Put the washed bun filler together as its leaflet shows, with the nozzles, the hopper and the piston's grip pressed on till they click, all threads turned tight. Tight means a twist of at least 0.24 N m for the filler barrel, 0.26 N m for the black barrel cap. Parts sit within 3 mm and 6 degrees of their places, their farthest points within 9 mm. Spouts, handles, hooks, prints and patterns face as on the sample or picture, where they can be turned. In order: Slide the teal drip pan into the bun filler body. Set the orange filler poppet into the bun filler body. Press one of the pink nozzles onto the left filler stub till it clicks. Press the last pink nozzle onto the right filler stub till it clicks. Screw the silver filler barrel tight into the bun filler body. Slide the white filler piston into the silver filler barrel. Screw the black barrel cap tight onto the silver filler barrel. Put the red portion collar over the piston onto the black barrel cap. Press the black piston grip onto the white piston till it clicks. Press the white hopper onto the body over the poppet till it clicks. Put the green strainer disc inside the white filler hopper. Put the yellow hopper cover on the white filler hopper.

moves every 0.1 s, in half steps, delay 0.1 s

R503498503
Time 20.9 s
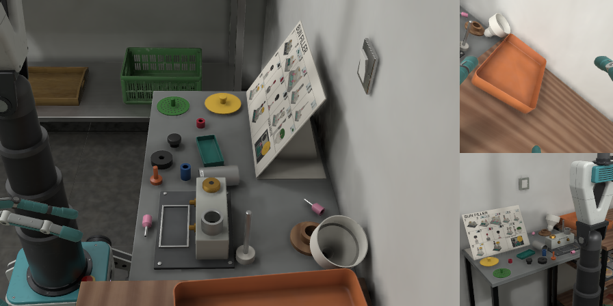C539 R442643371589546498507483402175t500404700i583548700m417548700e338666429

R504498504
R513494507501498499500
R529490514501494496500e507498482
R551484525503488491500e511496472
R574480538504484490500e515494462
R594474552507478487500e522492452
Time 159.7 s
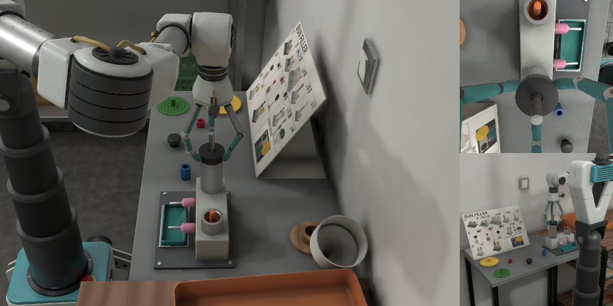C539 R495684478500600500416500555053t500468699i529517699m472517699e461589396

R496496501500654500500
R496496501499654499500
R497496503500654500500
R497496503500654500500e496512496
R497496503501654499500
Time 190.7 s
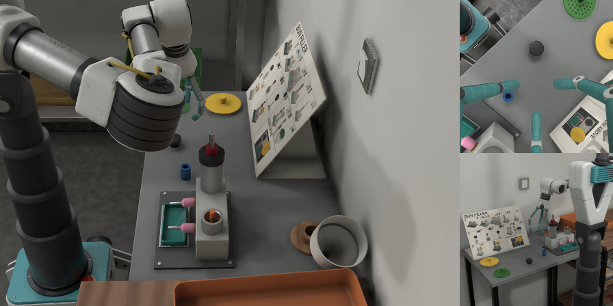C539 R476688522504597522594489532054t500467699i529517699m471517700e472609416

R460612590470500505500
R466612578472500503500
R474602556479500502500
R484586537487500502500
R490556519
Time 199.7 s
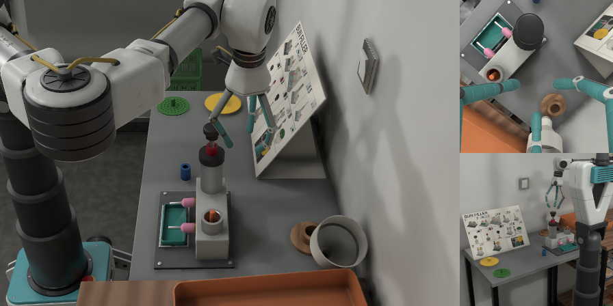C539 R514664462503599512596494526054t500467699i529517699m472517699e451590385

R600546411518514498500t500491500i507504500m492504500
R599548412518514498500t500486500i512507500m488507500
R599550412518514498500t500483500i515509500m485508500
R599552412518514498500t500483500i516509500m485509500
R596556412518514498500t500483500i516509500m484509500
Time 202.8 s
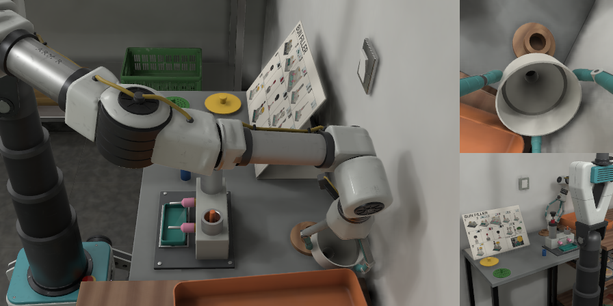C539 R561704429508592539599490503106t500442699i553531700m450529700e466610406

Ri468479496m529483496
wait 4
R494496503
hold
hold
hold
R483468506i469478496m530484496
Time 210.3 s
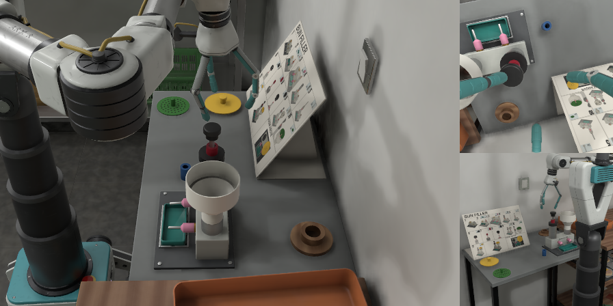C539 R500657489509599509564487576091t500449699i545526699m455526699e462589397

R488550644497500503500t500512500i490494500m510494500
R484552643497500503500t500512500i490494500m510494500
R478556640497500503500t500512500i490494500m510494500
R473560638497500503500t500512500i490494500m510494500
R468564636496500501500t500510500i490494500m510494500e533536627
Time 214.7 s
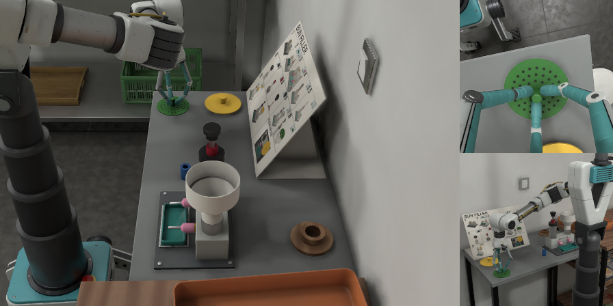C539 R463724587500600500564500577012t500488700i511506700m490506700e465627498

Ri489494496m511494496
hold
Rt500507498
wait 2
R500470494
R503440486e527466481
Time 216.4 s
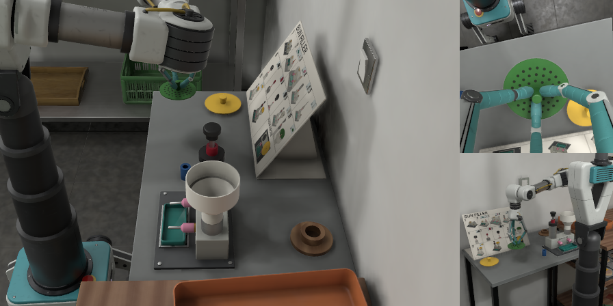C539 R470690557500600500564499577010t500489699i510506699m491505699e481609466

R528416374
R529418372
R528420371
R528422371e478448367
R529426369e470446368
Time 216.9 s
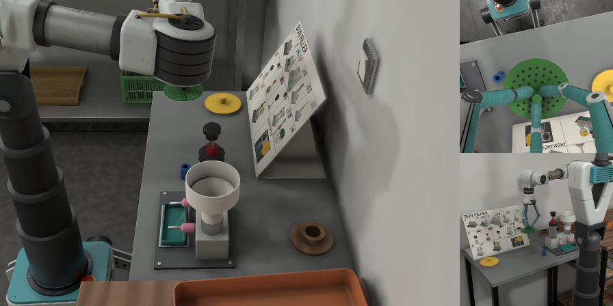C539 R476674532500600501564499577010t500489699i510506699m491505699e481599440

R529428369
R529432367
R529434367
R529438364
R530442362
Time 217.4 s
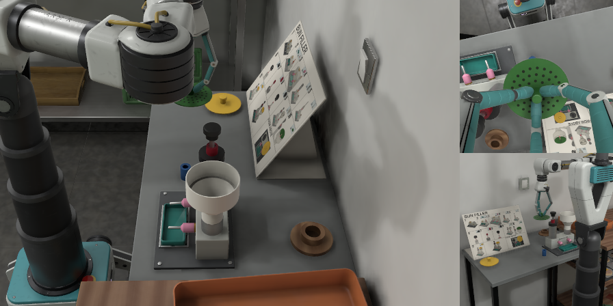C539 R482660506500600500564500577010t500489699i510506699m491505699e474590415

R530448359
R532452358e413476388
R530462357
R533470357t500506498i490493496m511495496
R532490355
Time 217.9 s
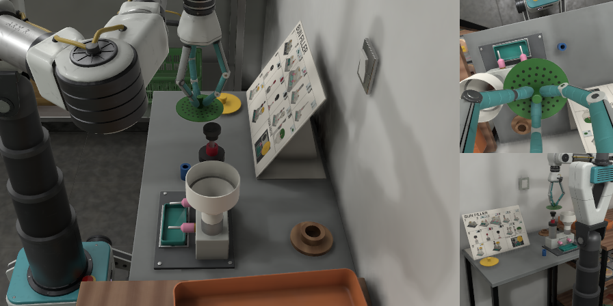C539 R489650478500600500564500577010t500489699i510506699m491505699e458585392

R532508358
R528540371
R522566394
R514582428
R509582456e469526481
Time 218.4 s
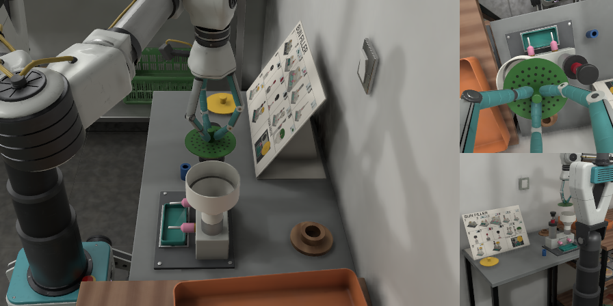C539 R495654452500600501564500577010t500489699i510505699m491505699e442588378

R503558480e480512486
Re489506495
R497510500
hold
hold
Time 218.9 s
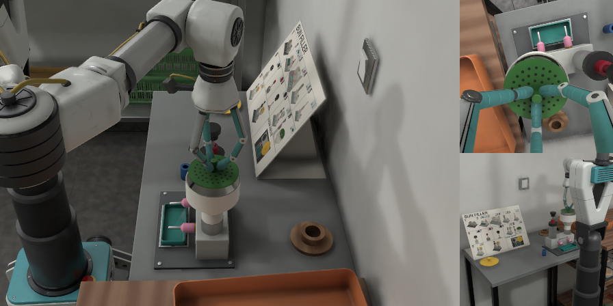C539 R496665446500600500564500577010t500489699i510505699m491505699e438591375

hold
R497506503
R496514501501500499500
R496518501503500497500i489494496m510494496
R496518501
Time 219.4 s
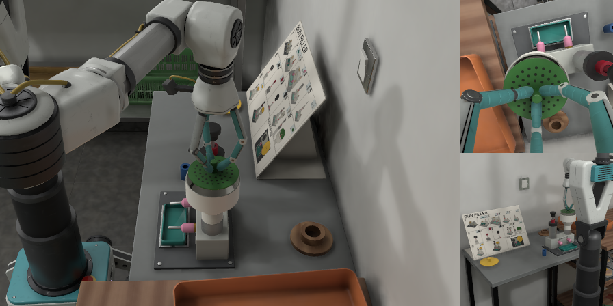C539 R496666446500600500564500577010t500489699i510505699m491505699e438591375

R496518501
R497518503
R497522503
R499528501
R499538501
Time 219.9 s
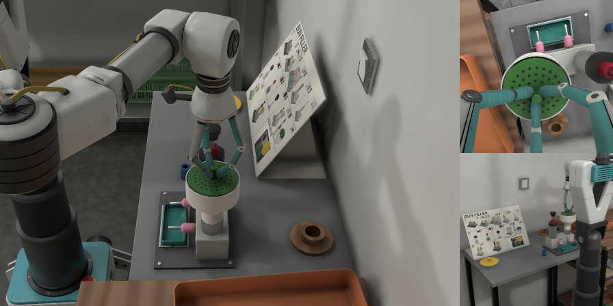C539 R496670446501600501564498577010t500489699i510505699m491505699e437593375

R497546503
R497544503
R496538501
R497524500
R499512501
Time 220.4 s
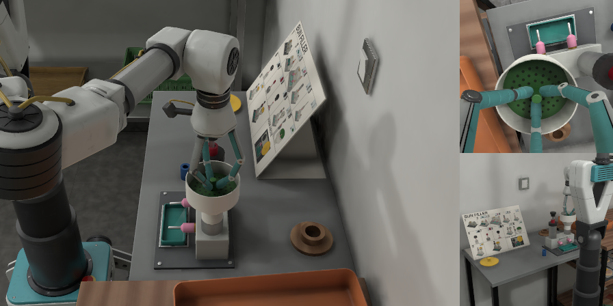C539 R496678446501600501564499577010t500489699i510505699m491505699e437596375

hold
hold
R499498501
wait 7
Rt500506499m510495496
R497500503500498500500t500503499i495497498m505498498
R496502501t500500499i500500501m499500500
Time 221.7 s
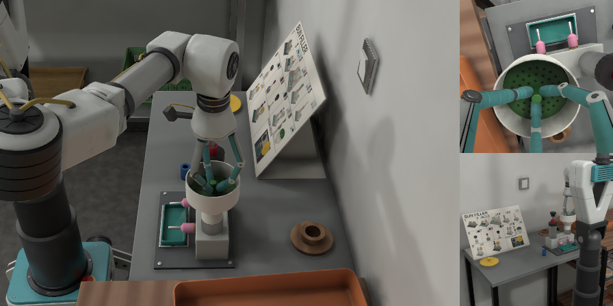C539 R496679446501600501564498577010t500489699i510505699m491505699e437596375

Rt500499500i501501500
R496498501500498500500t500498500i502501500m499501500
R497472503500500500500t500498500i502501499m498501500
R499440504t500497500i503501500m497502500
R499402513501496499500t500494500i505503500m494504500
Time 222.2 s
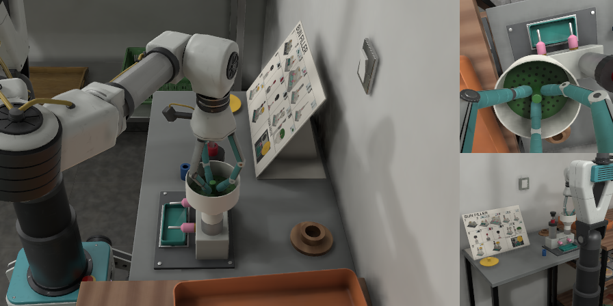C539 R496678446501600501563498577015t500486699i512507699m488506699e437596375

R498380525503486497500t500497500i503502500m497502500
R495380554504462493500t500493500i506504500m493504500
R496394585508442489500t500490500i509505500m491505500
R495426615510424484500e541478526
R495456634510416481500i505503500
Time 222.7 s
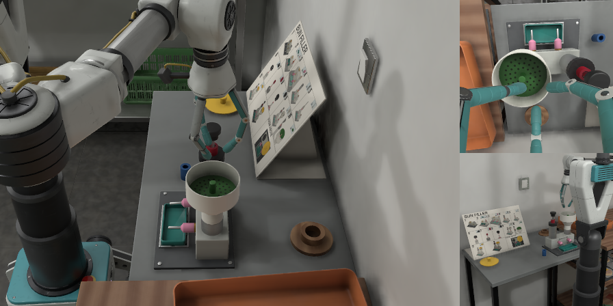C539 R496658454504600505547493588038t500475699i522512699m478512699e439591376

R497484644508412477500
R495504649508410474500
R495520649507410473500
R495530649505412472500
R495538646502412469500
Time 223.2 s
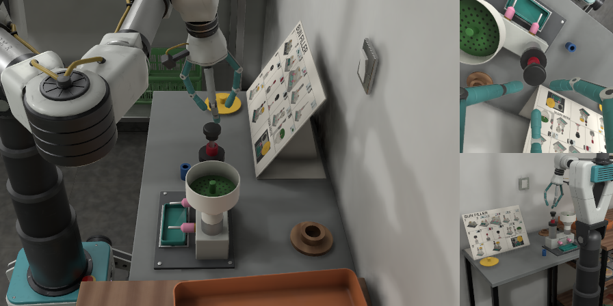C539 R497656482514598516488486598044t500472699i525514699m475514699e452592386

R497544644501414467500e556542568
R495550643501414465500e551544568
R497554641499414463500e549542576
R495558640497416460500e545546574
R495560637495416459500e542546580
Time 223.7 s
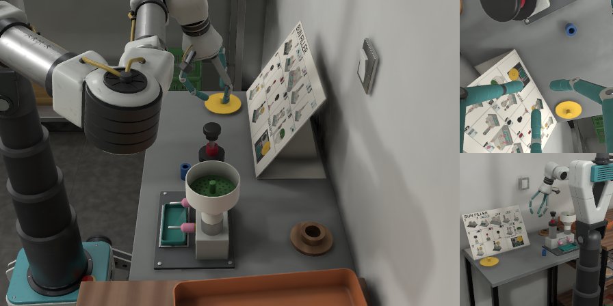C539 R497666511523594526434495575044t500472699i525514699m475514699e464599401

R495564637495418456500e538548584
R495566634492418453500
R495568634491420452500
R497570633489420451500
R497574633488422449500
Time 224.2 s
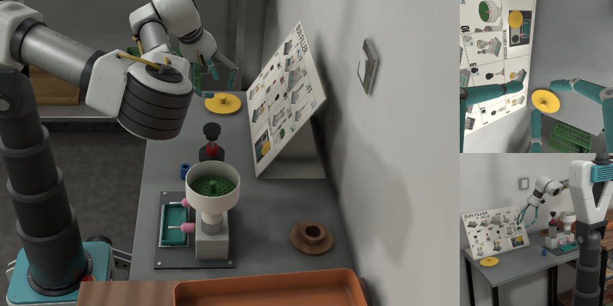C539 R498678537532587537407522529044t500472699i525514699m475514699e473608418

R496576630486424448500
R496578630485426447500
R498580629482428444500
R496582627481428442500
R496586625481432442500
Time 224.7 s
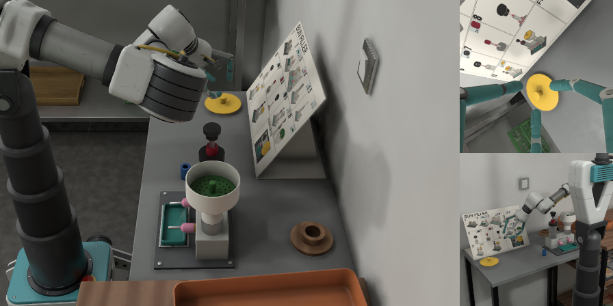C539 R499693563540579546419554478044t500472699i525514699m475514699e477616439

R499586619481440448500
R500586609485450455500
R500578589488466469500
R501566568494480480500
R499542541
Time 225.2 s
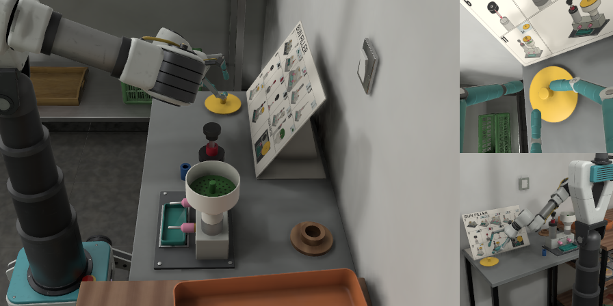C539 R500709585546572553451570447044t500472699i525514699m475514699e476623461

R500522520
hold
hold
hold
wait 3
R499500504
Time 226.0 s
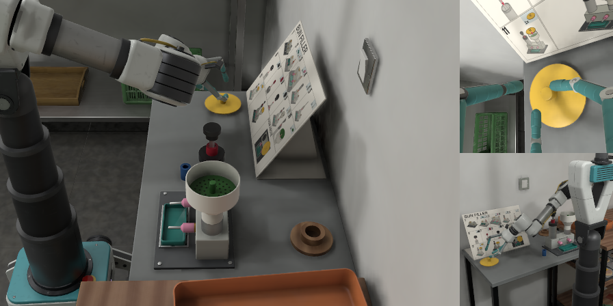C539 R500713588546571554454571446044t500472699i525514699m475514699e474627466

hold
hold
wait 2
R503514506
R506528511t500501500i498499500m502499500
R510540515501500501500t500503500i496498500m504498500
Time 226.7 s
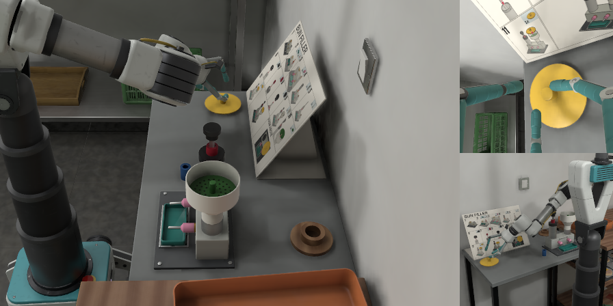C539 R500713589546571554454571446044t500472699i525514699m475514699e474627466

R510540515t500506500i494497500m506497500
R506530511t500510500i491495500m509495500
R502516507500500500500t500510500i490494500m510494500
Rt500502501i499500500m501500500
Rt500499499i496499498m504499498
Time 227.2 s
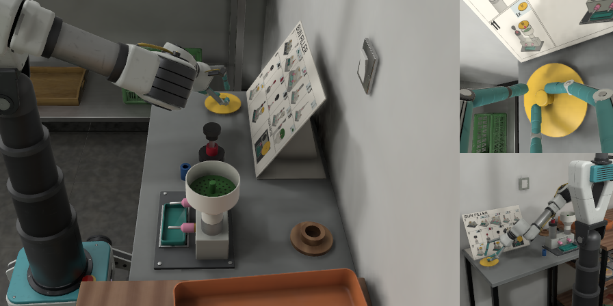C539 R502720591546571554454571447025t500482699i517509700m483509700e471632469

Rt500501498i492497496m508497496
R499500501t500504498
Rt500506499i489496497m511496497
Ri490497498
hold
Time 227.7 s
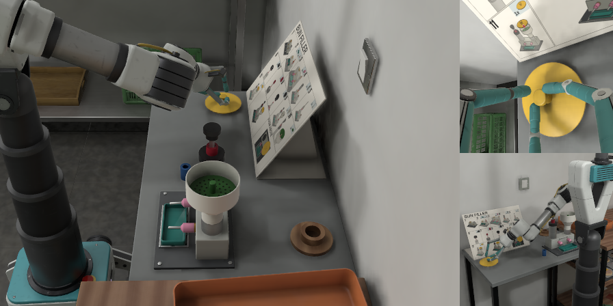C539 R502721591546571554454571446020t500486697i516507698m484507698e471632469

hold
hold
R499498501
hold
hold
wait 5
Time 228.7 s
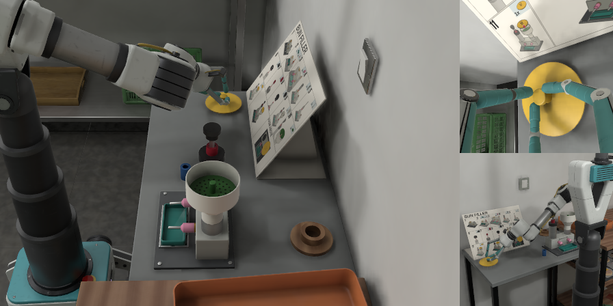C539 R502721591546571554454571447018t500488697i516506699m484506699e471632469

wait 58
R508476486502510507500
R519454469503522514500
R536434440508540527500
R547430417510554535500
R554426402515564542500
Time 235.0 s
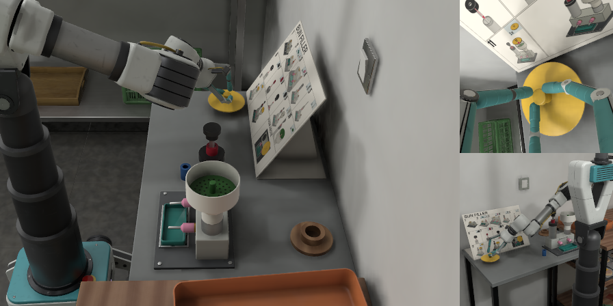C539 R506715585546573550442567455018t500488697i516506699m484506698e473629466

R555424392516570544500
R553422387518574545500
R548422385518578545500
R542420382518580545500
R536420382518582545500e501464415
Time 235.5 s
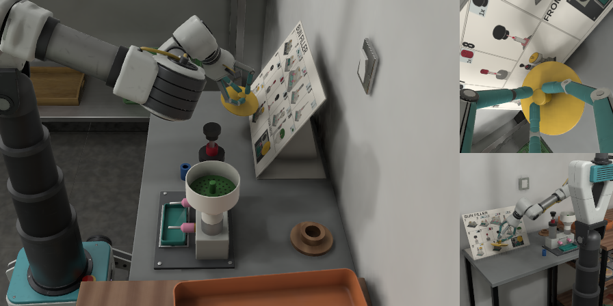C539 R516701563544582537412548498018t500488697i516506699m485506698e476623449

R531418379518582542500
R525418379518584542500
R519416379518586542500
R515416378518588542500
R508414377518590542500
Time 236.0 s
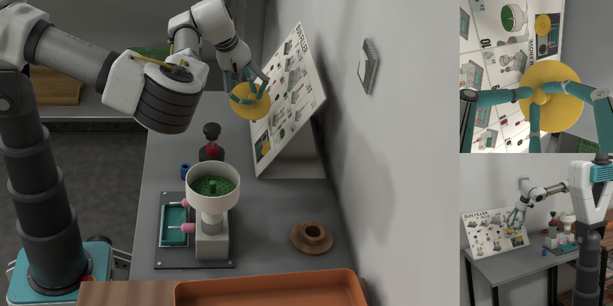C539 R521686538536590525417518553018t500488697i517506699m485506698e475616432

R502414377518590542500
R495412378518592542500e477462420
R490412379518594542500e475458420
R484412381516598541500
R478412382518600542500
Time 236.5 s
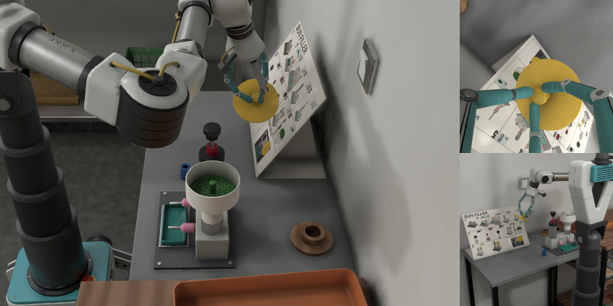C539 R521670514523595519462491592018t500488697i517505699m485506698e471610417

R471412383516602544500
R466412383516606544500
R458412385516608546500
R451414386515610548500e443456415
R446418389515612551500
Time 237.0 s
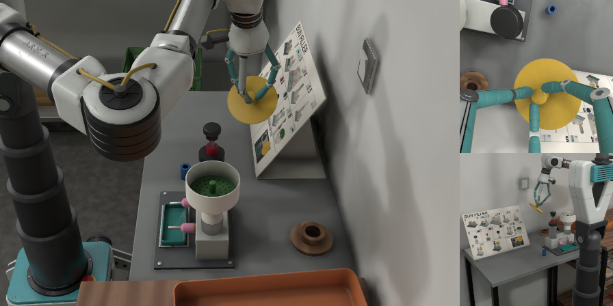C539 R514654491508598519535479591018t500488697i516505699m485506698e464603401

R439420394514614552500
R435426401514616555500
R431434405512616556500
R426444412512614559500
R424452418511612561500
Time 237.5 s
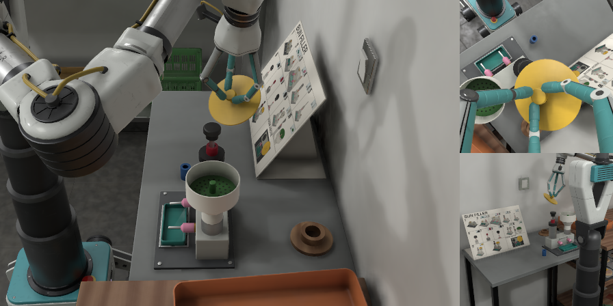C539 R502640471492595530592496538018t500488697i516505699m484505698e450595385

R421464426511612563500
R420478433510610565500
R416494441508608569500
R416510446508604572500
R414530453510602576500
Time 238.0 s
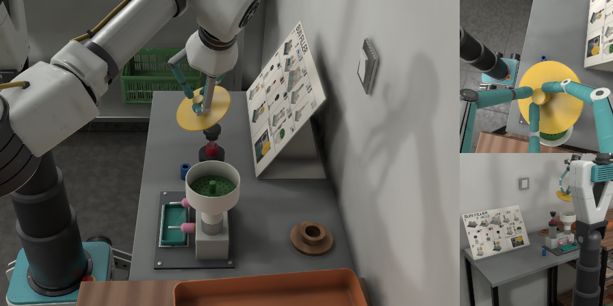C539 R486635458481586547587537468018t500488697i516506699m484505698e430591371

R414550459510596576500
R416572466508584569500
R420586473507568559500
R430588483503544540500
R449582490
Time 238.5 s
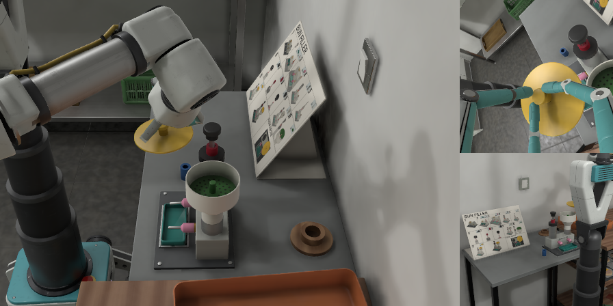C539 R470646451476572565532569435018t500488697i516506699m484505698e407588363

R493562493500510508500
R538542492
R579528490
R602522490e585534521
R613522490e591536527
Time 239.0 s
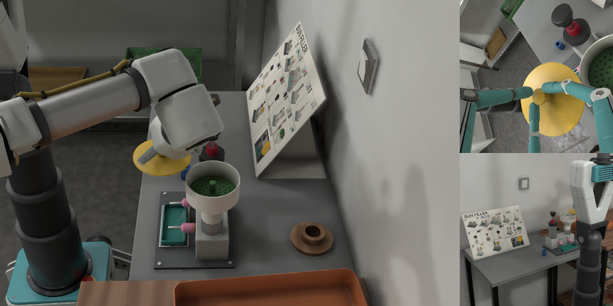C539 R473656449476570567522571433018t500488697i516506699m484505698e406589362

R613520490e592532531
R602518490
R585514493
R555508495
hold
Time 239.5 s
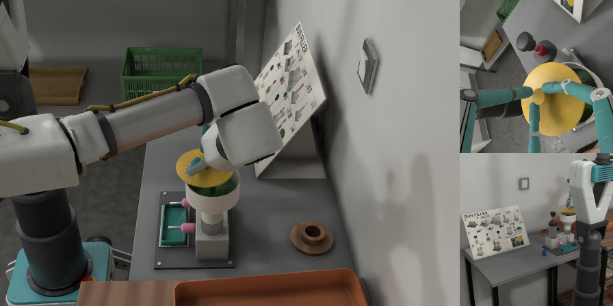C539 R493661447476570567523571434018t500488697i516506699m484506698e423596368

hold
hold
hold
hold
hold
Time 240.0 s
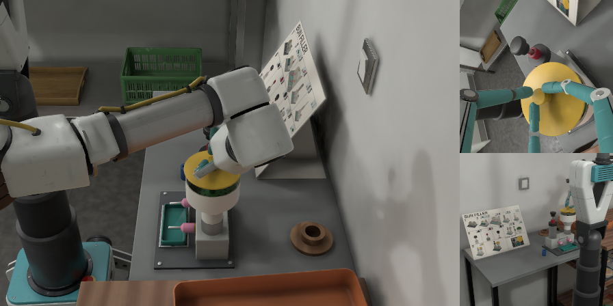C539 R496661446476571567523571433018t500488697i516506699m484505698e426597369

R497496503
hold
hold
hold
R497496503
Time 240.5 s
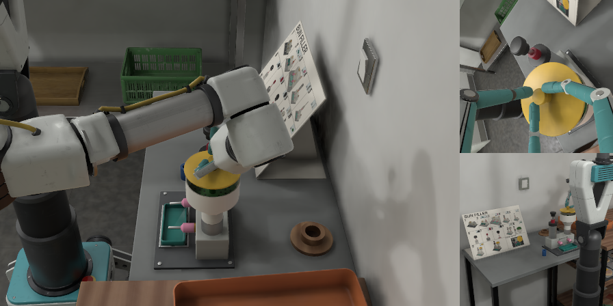C539 R496661446476571567523571433018t500488697i516506699m484505698e426597369

hold
R497498503
R497504503500500497500
R496512501499500496500
R496516501500500494500
R494516500
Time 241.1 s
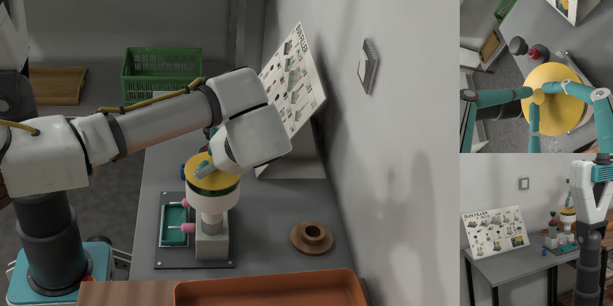C539 R496662446477571567524570433018t500488697i516506699m484505698e426597369

R497516500500500497500
R497516500
R499516501
R499516501
hold
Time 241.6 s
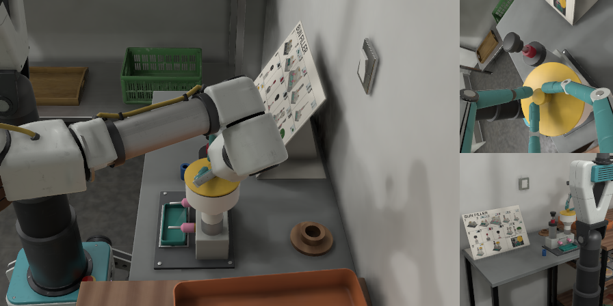C539 R495666446478571567525570433018t500488697i516506699m484505698e425597369

hold
hold
hold
hold
hold
R497500503
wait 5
Rt500499500i491500497m508500498
R497498503500498497500t500494501i497503499m502503499
Rt500488502i504507500m495508501
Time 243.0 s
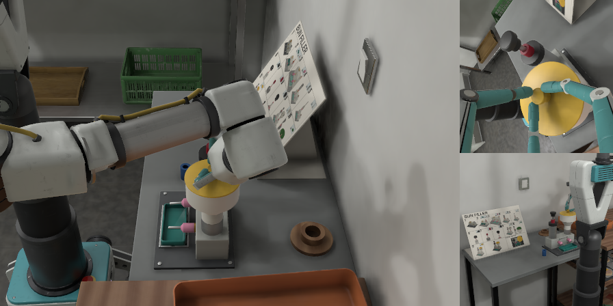C539 R496667446478571567525570433018t500487697i516505698m484504698e425598369

Rt500486502i507509501m492509501
Ri508509502m492509502
R497494500500500500500i505504501m495504501
R501472493i501501500m499501500
R503446483499502501500
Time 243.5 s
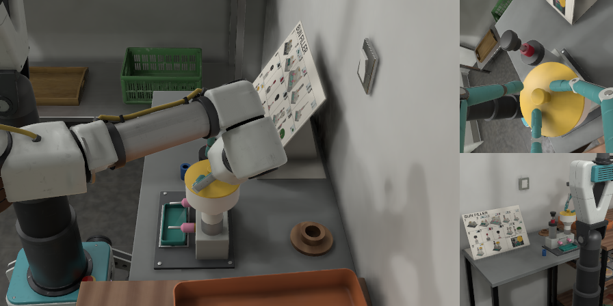C539 R495667446478571567526570433043t500473699i524514700m476514700e425598369

R508414474
R508390469
R509380464
R509384462
R511408460
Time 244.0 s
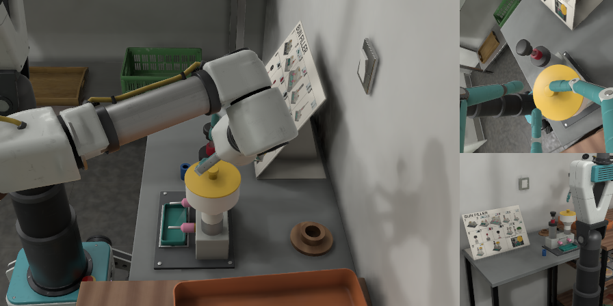C539 R497650440479572566525570433042t500472699i524514699m477514699e424594368

R508436466
R505464477
hold
R500492497
hold
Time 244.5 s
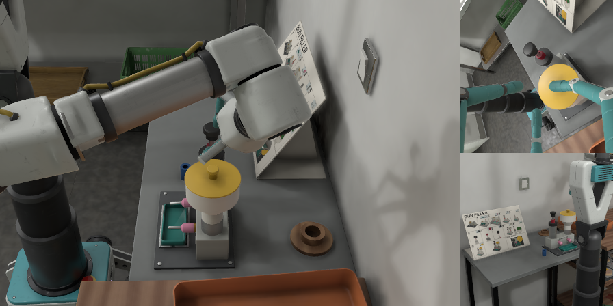C539 R499640435479572566525570433042t500472699i524514699m477514699e424592368

hold
R497496503
hold
hold
hold
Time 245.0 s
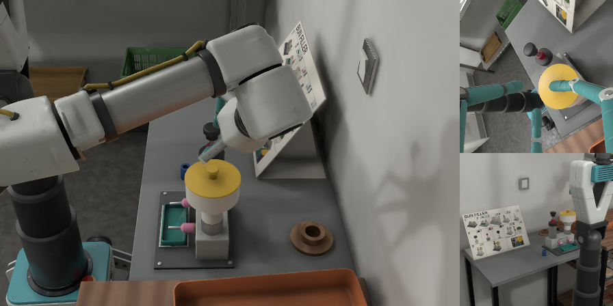C539 R499640434479572566525570433042t500472699i524514699m477514699e424592368

R497496503
hold
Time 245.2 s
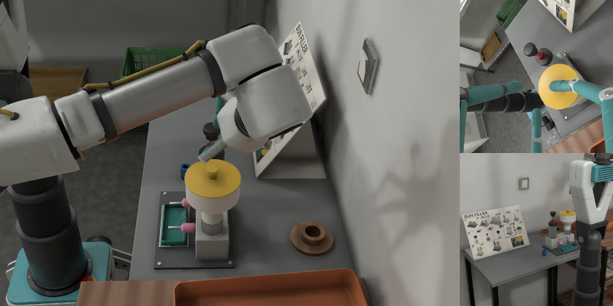C539 R499640434479572566525570433042t500472699i524514699m477514699e424592368

hold
R497496503
hold
hold
hold
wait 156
done
